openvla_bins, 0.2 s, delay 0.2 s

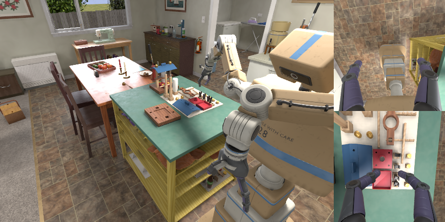R 289 -213 1452, -12 70 70, 85 -29 44, 40, tips 0 -29 146, 0 28 146. L 184 238 562, 2 85 53, -51 -45 73, 126, tips 0 75 146, 0 -74 147. Base. Camera 768, -2 -85 -53

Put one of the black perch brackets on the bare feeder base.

128 128 128 128 128 128 81 128 128 128 128 128 128 128 128 128 128 128 128 255 128 128 128 128 128 128 124 126 129
